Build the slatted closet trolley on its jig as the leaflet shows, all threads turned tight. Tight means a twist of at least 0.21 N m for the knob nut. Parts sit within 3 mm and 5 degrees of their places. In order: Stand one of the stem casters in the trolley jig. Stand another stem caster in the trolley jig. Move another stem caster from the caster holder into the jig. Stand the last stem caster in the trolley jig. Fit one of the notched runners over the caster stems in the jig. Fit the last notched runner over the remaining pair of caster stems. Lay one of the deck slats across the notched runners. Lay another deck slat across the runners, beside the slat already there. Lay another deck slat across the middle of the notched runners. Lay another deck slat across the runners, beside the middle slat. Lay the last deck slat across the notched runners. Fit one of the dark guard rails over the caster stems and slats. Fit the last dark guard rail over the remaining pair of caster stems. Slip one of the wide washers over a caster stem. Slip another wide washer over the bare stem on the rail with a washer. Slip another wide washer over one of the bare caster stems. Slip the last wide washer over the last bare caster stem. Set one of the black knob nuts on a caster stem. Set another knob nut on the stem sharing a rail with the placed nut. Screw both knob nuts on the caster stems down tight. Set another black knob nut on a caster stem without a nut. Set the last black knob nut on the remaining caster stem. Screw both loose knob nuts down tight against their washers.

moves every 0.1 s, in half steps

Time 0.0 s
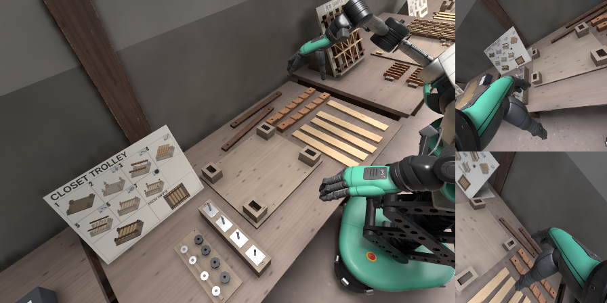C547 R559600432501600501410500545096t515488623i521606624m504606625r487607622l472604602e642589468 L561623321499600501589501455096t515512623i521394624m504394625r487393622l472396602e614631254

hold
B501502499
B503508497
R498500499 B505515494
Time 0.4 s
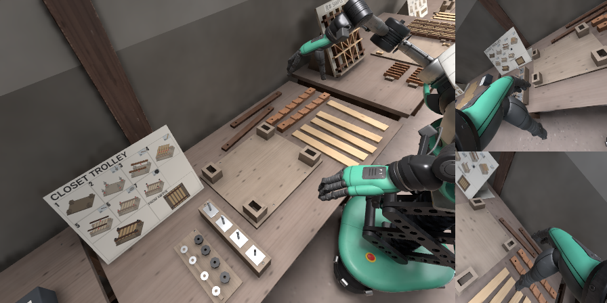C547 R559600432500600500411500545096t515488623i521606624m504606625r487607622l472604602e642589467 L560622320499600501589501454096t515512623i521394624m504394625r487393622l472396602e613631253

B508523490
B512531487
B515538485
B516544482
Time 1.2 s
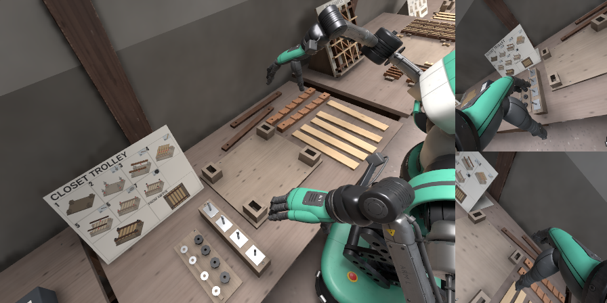C547 R536600418501600500416500555096t515488623i521606624m504606625r487607622l472604602e624589446 L525623307499600501584501445096t515512623i521394624m504394625r487393622l472396602e573631236

B525565473
B526567472
B526568472
B526568472
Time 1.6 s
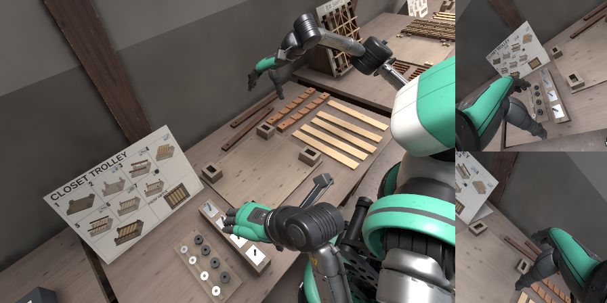C547 R518600410501600500421500561096t515488623i521606624m504606625r487607622l472604602e609589431 L498623300500600501579501438096t515512623i521394624m504394625r487393622l472396602e541631226

B526566473
B525564474
B523561475
B522557476
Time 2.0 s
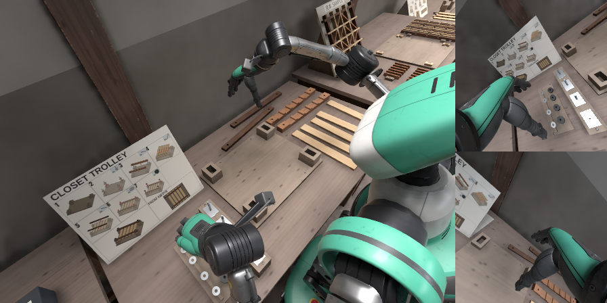C547 R502601404501600500425500567096t515488623i521606624m504606625r487607622l472604602e592589417 L475623296500600501574501433096t515512623i521394624m504394625r487393622l472396602e509631218

B520553478
B518547481
B515541483
B513534486
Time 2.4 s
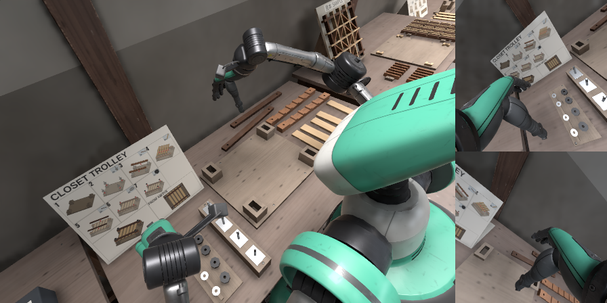C547 R488601400501600500430500571096t515488623i521606624m504606625r487607622l472604602e579589408 L454623294500600501570501428096t515512623i521394624m504394625r487393622l472396602e484631214

B510527489
B507520492
B504512495
hold
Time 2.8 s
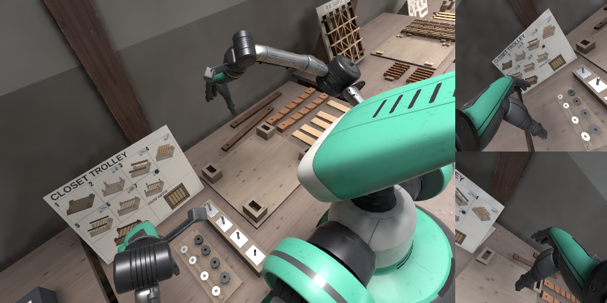C547 R483600399501600500431500573096t515488623i521606624m504606625r487607622l472604602e574589404 L446623293500600501568501427096t515512623i521394624m504394625r487393622l472396602e473631213

hold
hold
Rm500497500
Ri498500500m500480498r500487501l500497502
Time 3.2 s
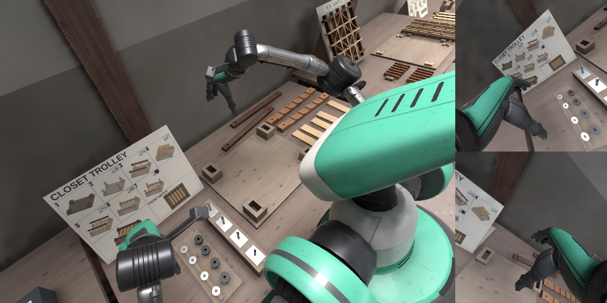C547 R483600399501600500431500573096t515488623i521606624m504605625r487606622l472604602e574589404 L447623294500600501568501427096t515512623i521394624m504394625r487393622l472396602e473631213

Ri496500500m501453483r500460494l502476507
Ri495500500m502443459r502439468l506444494
Ri496500500m502459454r503448450l507438465
Rm501483466r502474452l505460454
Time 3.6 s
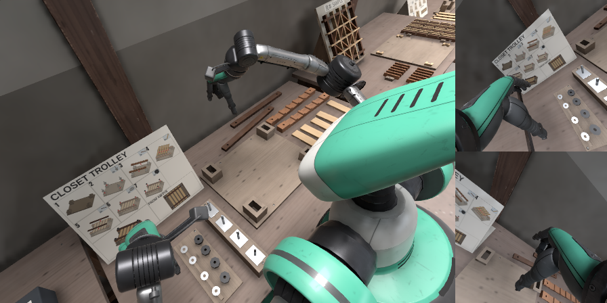C547 R483600399501600500431500573072t515488623i516605624m506545583r490542584l478541586e574589404 L447623294500600501568501427096t515512623i521394624m504394625r487393622l472396602e473631213

Rm501497485r501494473l502489463
Rl500500487
Rl501500497
R501500498r500500499l501500498
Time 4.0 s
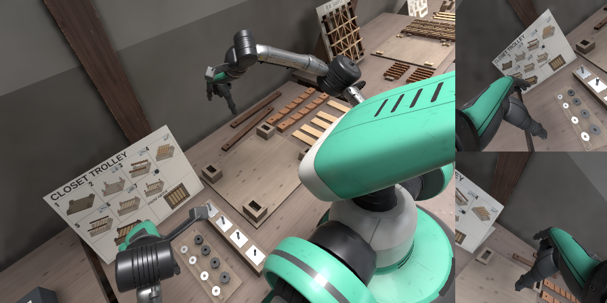C547 R483600399501600500431500573072t515488623i515605624m506544575r490540567l479538562e574589404 L447623294500600501568501427096t515512623i521394624m504394625r487393622l472396602e473631213

R499504494497500501500
R494510487490502501500e500502500
R492516479485504502500e501496498
R490522470479506503500l500501499e500500500
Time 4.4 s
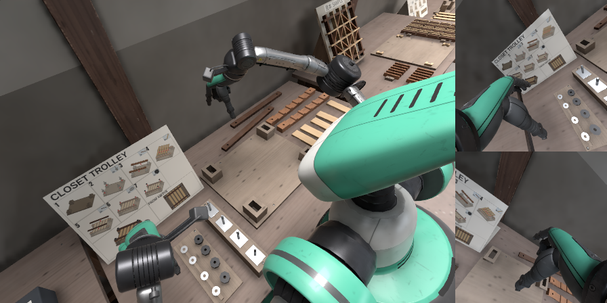C547 R482603395500600492433505574072t515488623i515605624m506544575r490540566l479538560e574589404 L447623294500600501568501427096t515512623i521394624m504394625r487393622l472396602e473631213

R489526460474508505500e500500500
R488532450467512503500e498500499
R490536444460516501500e500500500
R489538439453520499500e500500500
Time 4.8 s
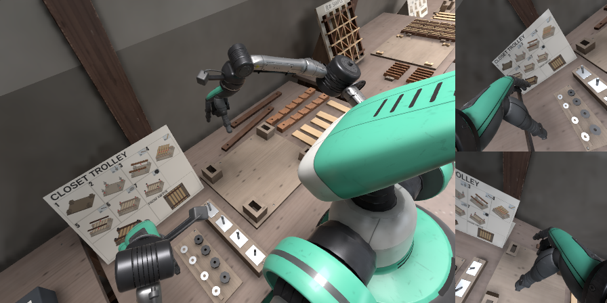C547 R479610383496594467440524576072t515488623i515605624m506544575r490540566l479539560e573589404 L447622294500600501568501427096t515512623i521394624m504394625r487393622l472396602e473631213

R490538433447524498500e500500500
R491540426442530495500e497504501
R494536423438536490500e497504501
R495532421433544482500e500502500
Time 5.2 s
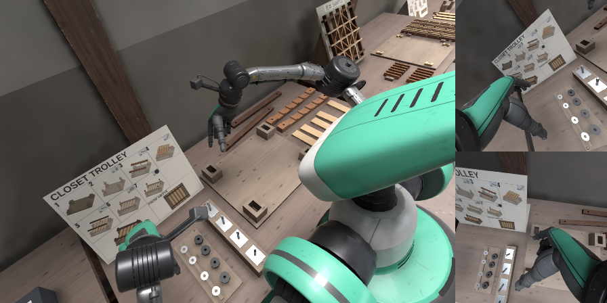C547 R477618366489573432461559570072t515488623i515605624m506544575r490540566l479539560e573590404 L447623294500600501568501427096t515512623i521394624m504394625r487393622l472396602e474631213

R496526422429550477500e497498498
R494520426426556471500e503498499
R493516432422562463500e500500500
R487506438419566457500e500500500
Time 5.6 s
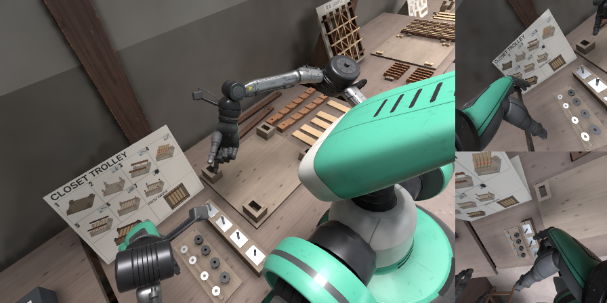C547 R475620351470539413497591542072t515488623i515605624m506544575r490540566l479539560e573589403 L447623294500600501568501427096t515512623i521394624m504394625r487393622l472396602e473631213

R482496446418568454500e499504502
R472482457417570451500e500500500
R462470470413570451500e503502502
R451458484412570452500e500500500
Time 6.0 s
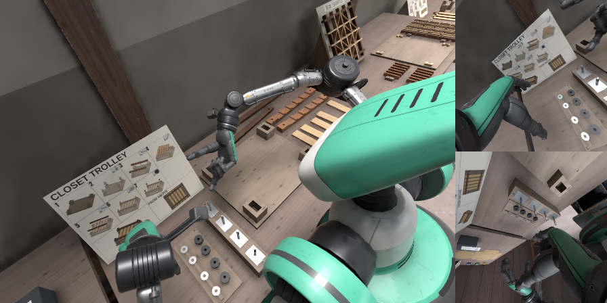C547 R467615342430502429538585464072t515488623i515605624m506544575r490540566l479539560e573589403 L447623293500600501568501427096t515512623i521394624m504394625r487393622l472396602e473631213

R443448500410572456500e506498501
R439444519410572459500e504496500
R436444538411572461500e508498503
R439452556414572461500e503500502
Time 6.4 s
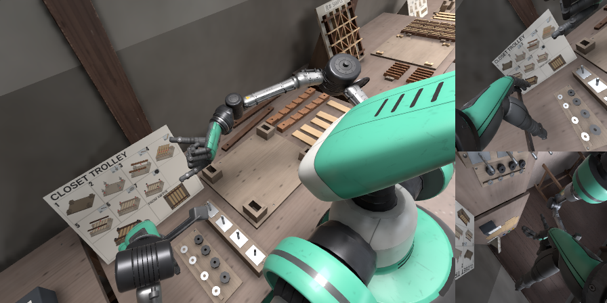C547 R452603348403498476522530407072t515488623i515605624m506544575r490540566l479539560e573588403 L447623293500600501568501427096t515512623i521394624m504394625r487393622l472396602e473631213

R448470569417572460500e507502504
R457488577419572459500e510500504
R471508576421570456500
R488530573425566451500
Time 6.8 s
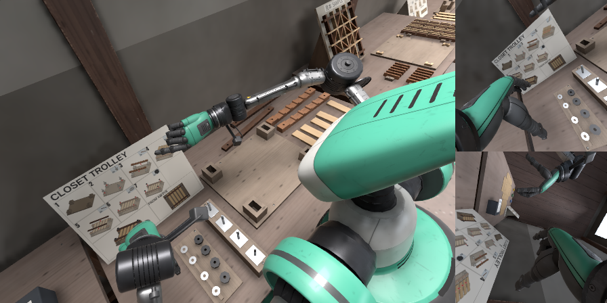C547 R444603363404525515479478405072t515488623i515605624m506544575r490540566l479539560e574587403 L447623293500600501568501427096t515512623i521394624m504394625r487393622l472396602e473631213

R502544565429562451500e508498503
R517556553435558450500e507502504
R528564538438552448500e505502503
R539568524443548448500
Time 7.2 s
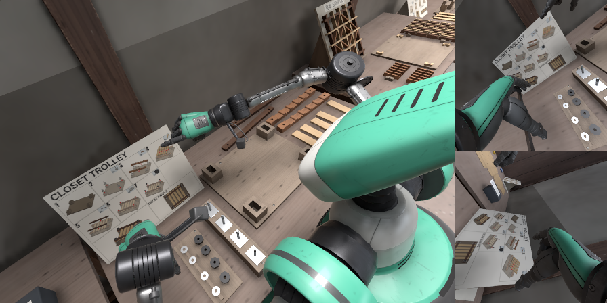C547 R448618376437573526427456447072t515488623i515605624m506544575r490540566l479539560e576587404 L447623293500600501568501427096t515512623i521394624m504394625r487393622l472396602e473631213

R546566512449544450500
R553558502455540451500
R555552494460534454500
R554546489465530457500e501496498
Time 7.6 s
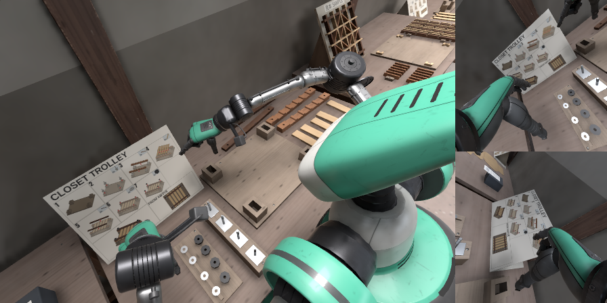C547 R461632376473596510405475483072t515488623i515605624m506544575r490540566l479539560e577587404 L447623293500600501568501427096t515512623i521394624m504394625r487393622l472396602e473631213

R552538485470526460500e499490494
R548530483474520465500
R543522484480516471500
R535516486484512476500
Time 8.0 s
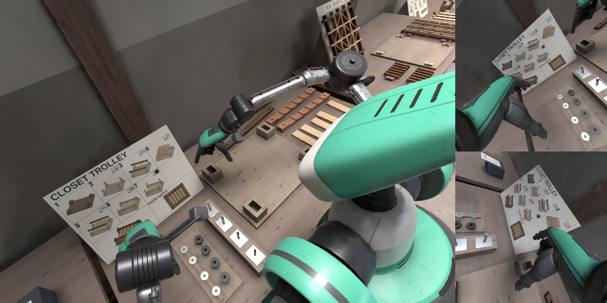C547 R470638373494600496400494498072t515488623i515605624m506544575r490540566l479539560e577586404 L447623293500600501568501427096t515512623i521394624m504394625r487393622l472396602e473631213

R526510488488510481500
R517506492494506487500
R508502495497502493500
hold
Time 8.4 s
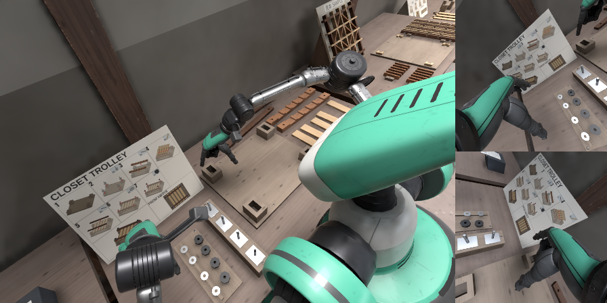C547 R475640370504599490400505503072t515488623i515605624m506544575r490540566l479539560e577587404 L447623293500600501568501427096t515512623i521394624m504394625r487393622l472396602e473631213

hold
R500500500
hold
R499502494500496500500t500505501i500490501 L496500507500504500500
R496508483497488501500t500510501i500485501 L486504519500512500500
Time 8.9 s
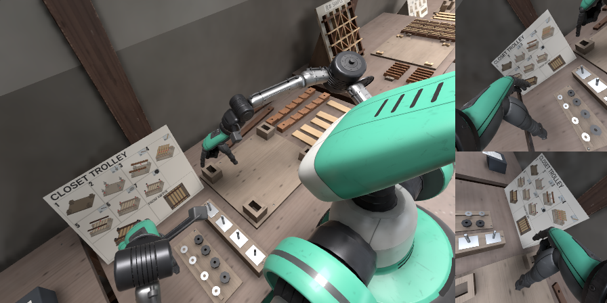C547 R475640370505599490400505501066t515490624i515600625m506544575r490540566l479539560e577587404 L446623295500600501567501426096t515512623i521394624m504394625r487393622l472396602e473630213

R490518470496476500500t500511501i500484497e485518502 L473510535500522500500
R484526457494466501500t500511500i500487489e469528500 L461516551500532500500
R483530445493456500500t500511495i501487483e460540501 L451518564500540500500
R479536435491448499500t500512487i501490486 L443522573501546503500
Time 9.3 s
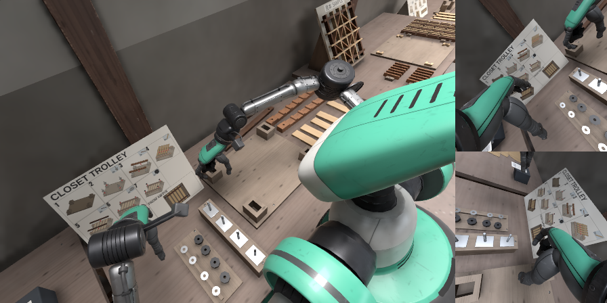C547 R472646359508599488404504473041t515506622i516579612m506544575r490540566l479539560e571593404 L437626306500600500546500411096t515512623i521394624m504394625r487393622l472396602e469624215

R478540430490444501500t500512483i500497492 L444524576501548503500
R477540427489444503500t501509486i500498498 L449522567502542501500
R480546434492448502500t500506498i501494499m500500499r500500499l500500499 L460520553502534501500
R483554447494458501500t500499500i500499500m500500499r500501500l500499500e451554472 L471516536503524502500
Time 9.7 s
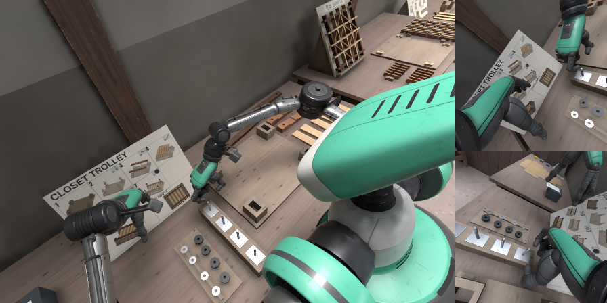C547 R467654347512598486419502442028t516516608i516576607m506544574r490540566l479539560e558607400 L428630318500600500521500402096t515512623i521394624m504394625r487393622l472396602e463613223

R489556465494472501500t500502499i500498500e470542479 L482512522503514502500
R496550483t501510495i501494498m500500498r500500498l500500498 L494506510502506501500
R500538496t500502498i500501501m500500501r500499500l501500500
R503518499500500500500t500499499
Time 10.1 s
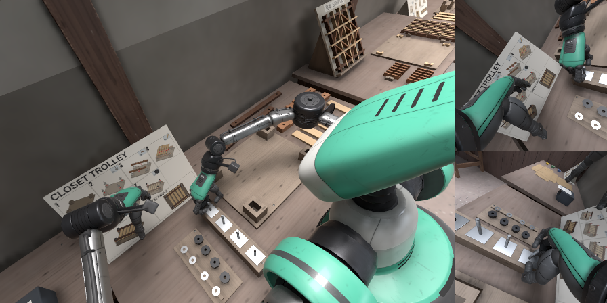C547 R466665342514598485427500432021t516521606i517572607m506544573r490540565l479539559e553614397 L426632321499600500515501401096t515512623i521394624m504394625r487393622l472396602e462610225

R501504498r500500501l500500501
R500500500
R500500500
hold
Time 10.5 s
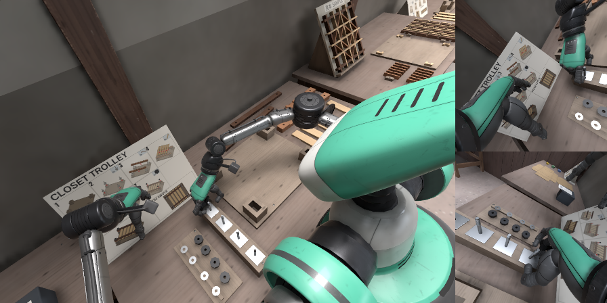C547 R466665342514598485427500432027t516518606i516575608m506544574r490540566l478539559e553615397 L426632321499600501515501401096t515512623i521394624m504394625r487393622l472396602e462610225

hold
R496496500501500503500
R490494501500500504500
Rm499499500
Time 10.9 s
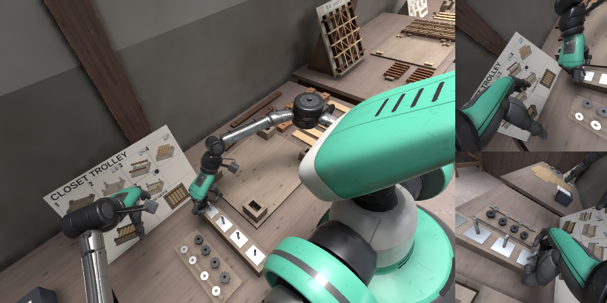C547 R465665342512598485427499432027t516518606i516575608m506544575r490540566l478539559e553615397 L426632321499600501515501401096t515512623i521394624m504394625r487393622l472396602e462610225

R498500499
hold
R500502500m501500500
hold
hold
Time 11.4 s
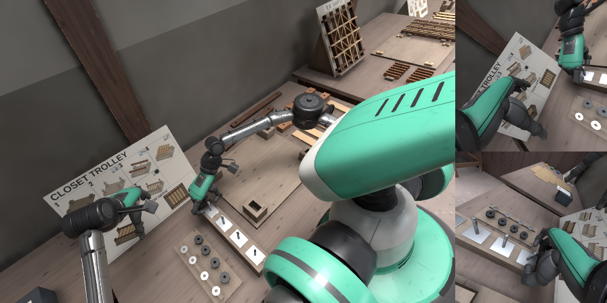C547 R465665342512598485427499432026t516518606i516575608m507543575r490540566l478539559e553615397 L426632321499600501515501401096t515512623i521394624m504394625r487393622l472396602e462610225

hold
R501514498
R501530498
R503534499
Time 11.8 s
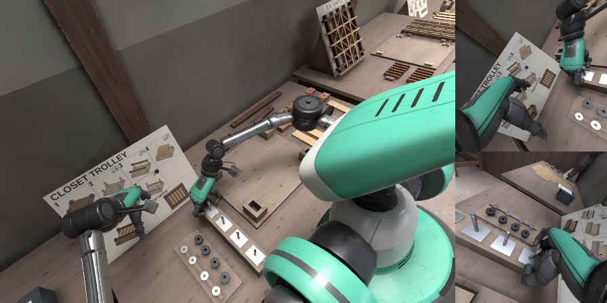C547 R465669342512598485427499432026t516518606i516575608m507543575r490540566l478539559e553617397 L426632321499600501515501401096t515512623i521394624m504394625r487393622l472396602e462610225

R500526500
R500516500
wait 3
Ri500501499
Rt500502500i500497499
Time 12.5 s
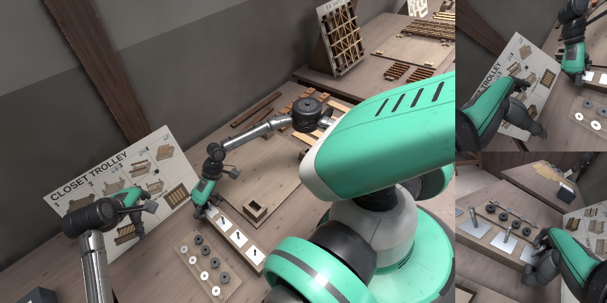C547 R465672342512598485427499432026t516518606i516576607m507543575r490540566l478539559e553619397 L426632321499600501515501401096t515512623i521394624m504394625r487393622l472396602e462610225

R500500500t500504500i500495500
hold
Rt501504500i501495500
Ri501495500
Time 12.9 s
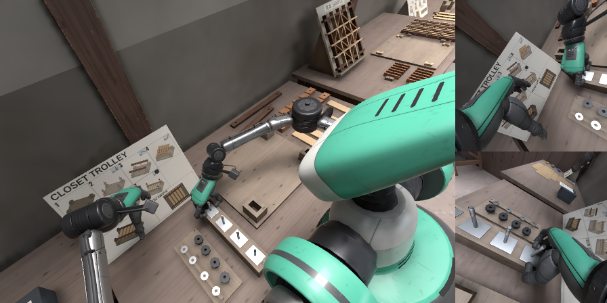C547 R464672342512598485427499432020t517521607i517570608m507543575r490540566l478539559e553619397 L426632321499600501515501401096t515512623i521394624m504394625r487393622l472396602e462610225

Rt500499500i501495500
Rt500500499i500498499m500501499
R503502499t500504499i501496498m500500497r500500497l501501498
Rt500507498i501494497
Rm500500497r500500497l501501497
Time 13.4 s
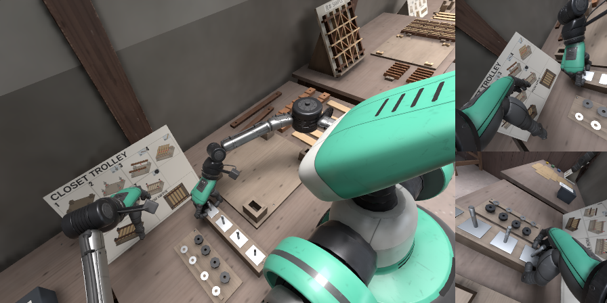C547 R465672342512598485427499432020t517521606i517570608m507543572r490540564l479540558e553619397 L426632321499600501515501401096t515512623i521394624m504394625r487393622l472396602e462610225

R501502498t500508498i501491497m500500497r500500497
Rm500500497r500500497l500500498
Rm500500497r500500497l500500498
hold
Rm500500497r500501497l500501498
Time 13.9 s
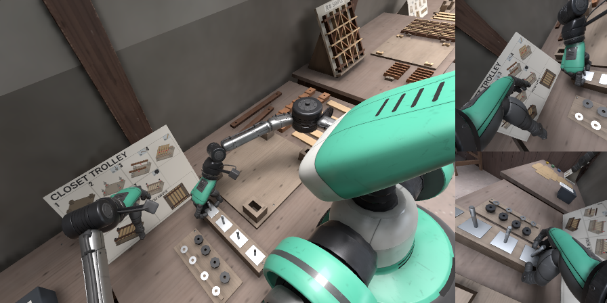C547 R465672342512598485427499432020t516522607i517570608m507543568r490540560l479540555e553619397 L426632321499600501515501401096t515512623i521394624m504394625r487393622l472396602e462610225

R501498498
R501480498m500500497r500501497l500501498
R500454500
R500424507m500501498r500501498l500501498
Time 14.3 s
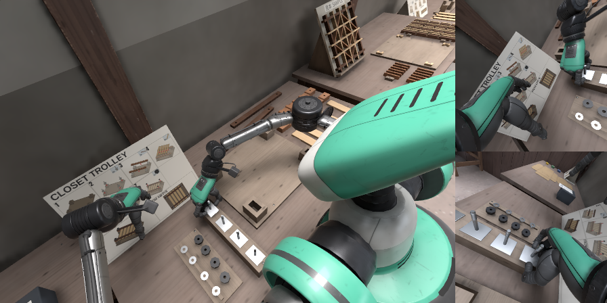C547 R465668342512598485427499432020t516522607i517570608m507543565r490541557l478541552e553617397 L425632321499600501515501401096t515512623i521394624m504394625r487393622l472396602e462610225

R500408523501502498500e503458502
R496420563503502495500e506462501
R493444602505500491500t501508497m500501499r499502499e503476499
R493458621505500491500e498484496
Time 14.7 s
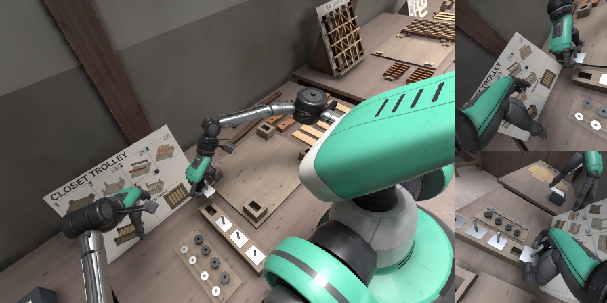C547 R464652354515598487426502433020t516522607i517570608m507545564r490542556l478542551e554610397 L426632321499600501515501401096t515512623i521394624m504394625r487393622l472396602e462610225

R495466626506500490500e489488488
R495466626506500490500e477484476
R493476618508500491500
R494520586506500494500
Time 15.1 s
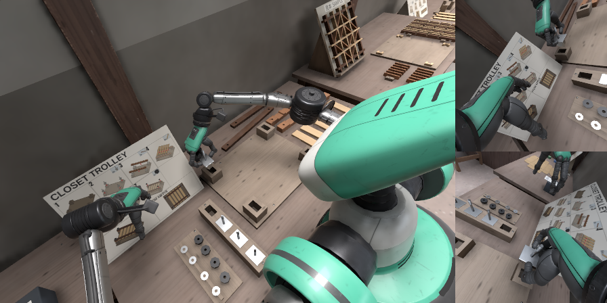C547 R463645381521597491426510433021t517522607i517570608m507545563r490543555l478542551e550607393 L426632321499600501515501401096t515512623i521394624m504394625r487393622l472396602e462610225

R498566548503498495500
R501576522
R500556504503500499500
R501530498
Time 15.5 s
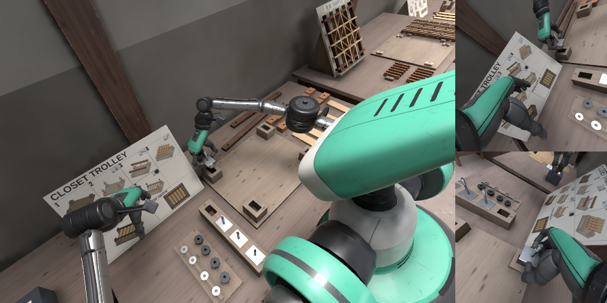C547 R462657388523597492427512433021t517522607i517570608m507545563r490543555l478542551e548614391 L425632321499600501515501401096t515512623i521394624m504394625r487393622l472396602e462610225

R501512498
hold
hold
hold
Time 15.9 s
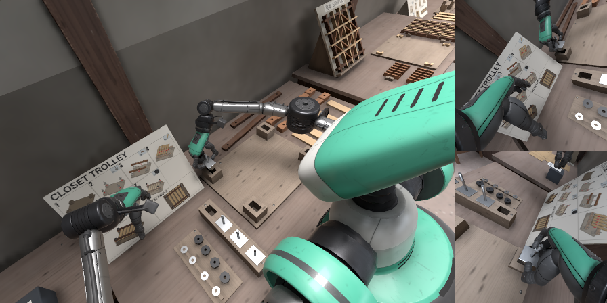C547 R462660387523597493427513433021t517522607i517570608m507545563r490543555l478542551e548615392 L426632321499600501515501401096t515512623i521394624m504394625r487393622l472396602e462610225

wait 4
R501498498500498500500
R503500495502496501500
R505504496502496501500
R504508500
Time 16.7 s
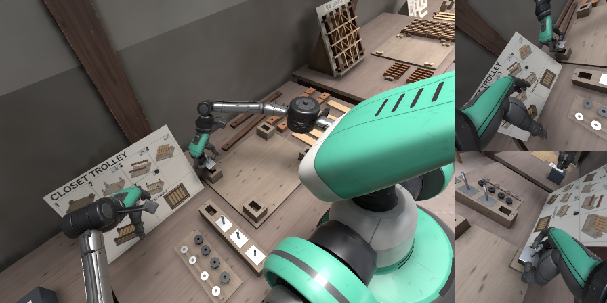C547 R463660387523597494428513432021t517522607i517570608m507545563r490543555l478542551e548615392 L425632321499600501515501401096t515512623i521394624m504394625r487393622l472396602e462610225

R502510501
R502510501
R502510501
R500508500
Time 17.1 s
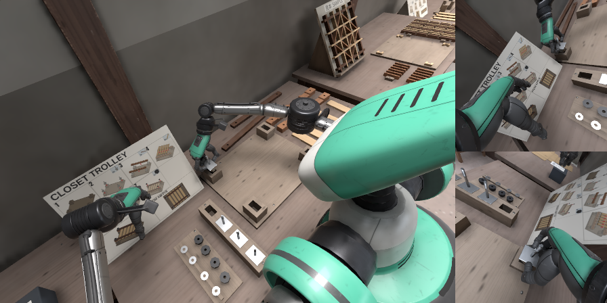C547 R463663387523597495428513432021t517522607i517570608m507545563r490543555l478542551e549616393 L425632321499600501515501401096t515512623i521394624m504394625r487393622l472396602e462610225

R498506499
R498504499
R498504499498500503500
R500506500496500507500
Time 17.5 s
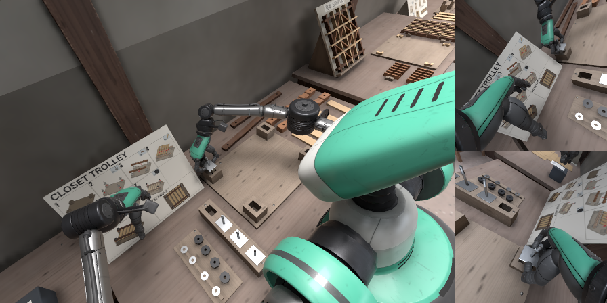C547 R463664387523597494428513432021t517522607i517570608m507545563r490543555l478542551e549617393 L425632321499600501515501401096t515512623i521394624m504394625r487393622l472396602e462610225

R503508502493500507500e516504517
R503508502492498509500
R502508504491500511500
R503510502489500510500
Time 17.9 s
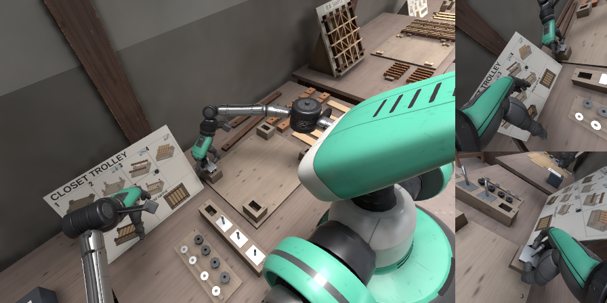C547 R463666388516598489428504431021t517522607i517570608m507545563r490543555l478542551e552619396 L426632321499600501515501401096t515512623i521394624m504394625r487393622l472396602e461611225

R503510502493500507500
R502510501
R502510501499500502500
R500510500
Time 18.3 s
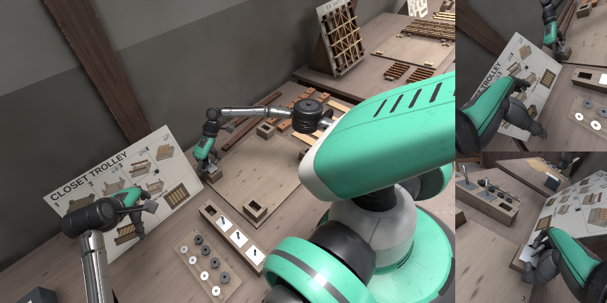C547 R463669388512598486428499431020t517522607i517570608m507545563r490543555l478542551e554621398 L426632321499600501515501401096t515512623i521394624m504394625r487393622l472396602e462611225

R500510500t499508497
R500510500
R501510498
R500508500
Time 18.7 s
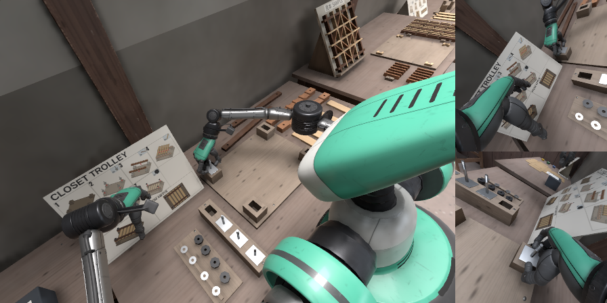C547 R463671388512598485428499431021t517522607i517570608m507545563r490543555l478542551e554622398 L426632321499600501515501401096t515512623i521394624m504394625r487393622l472396602e461611225

R500506500
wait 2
Rt499507497i501492497
Rt500503499i501496499
Rt500499500i500501500
hold
Rt500498500i500502500
